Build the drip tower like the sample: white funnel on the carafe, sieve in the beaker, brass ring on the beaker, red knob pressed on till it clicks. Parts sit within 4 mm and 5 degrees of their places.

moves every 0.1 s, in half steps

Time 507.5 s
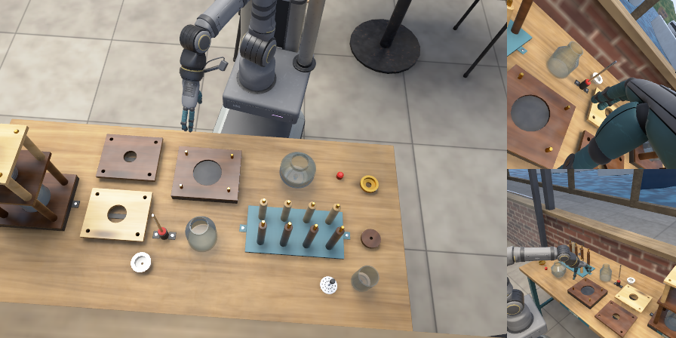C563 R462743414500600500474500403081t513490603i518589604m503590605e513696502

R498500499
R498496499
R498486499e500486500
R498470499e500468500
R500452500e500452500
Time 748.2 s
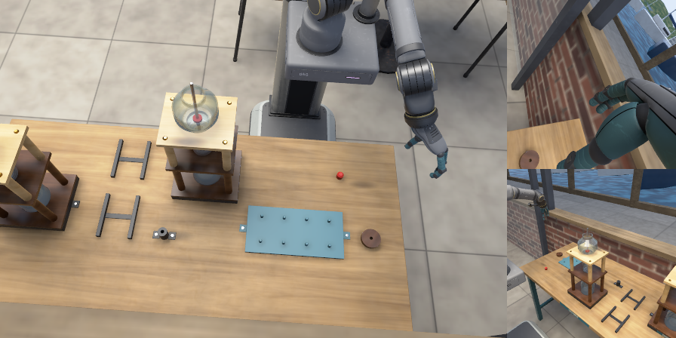C563 R602707359501600497556497417074t513496605i518583605m503583605e572646456

R489636467500524500500
R489634467500522500500
R491634468500522500500e527550448
R491634468502522501500
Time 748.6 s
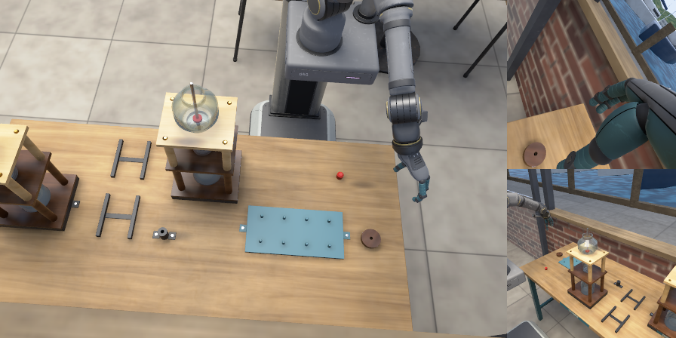C563 R601729353501600497545497411074t513496605i518583605m503583605e575652448

R489636467502524501500
R489634467501524498500
R489634467501524498500
R488634469500522500500
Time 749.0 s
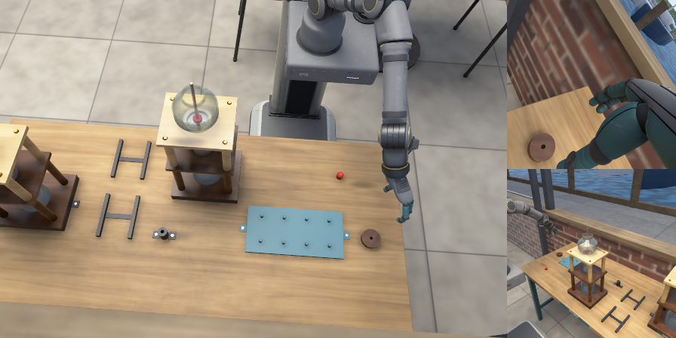C563 R599751348500600499533499406074t513496605i518583605m503583605e579663439

R491634468500522500500
R491634468500522500500
R490628470501522498500
R492618471500520500500
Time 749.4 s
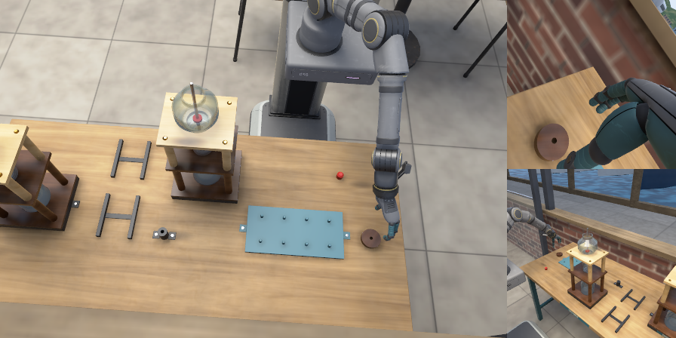C563 R598773343500600500521500402074t513496605i518583605m503583605e582679431

R492602477500518500500
R494584481500514500500
R497554488500510500500
hold
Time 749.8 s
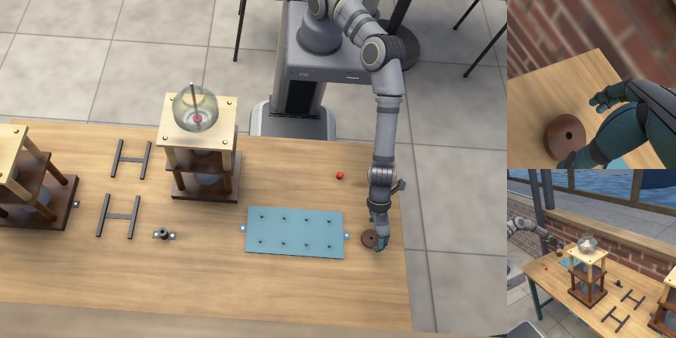C563 R597788339500600500512500401074t513496605i518583605m503583605e585695428

hold
hold
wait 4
R499498502
hold
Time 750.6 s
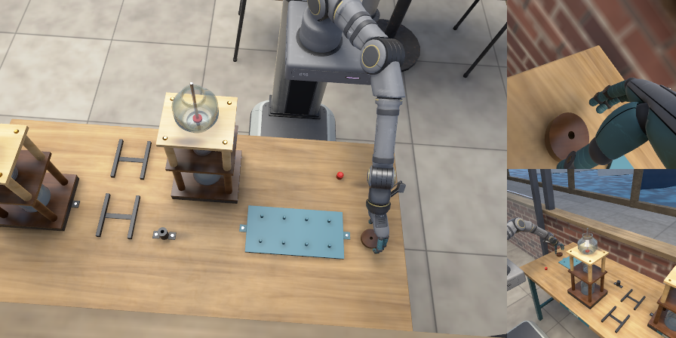C563 R597789339500600500511500401074t513496605i518583605m503583605e586696428

hold
R500498500
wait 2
R498518499
R498536499
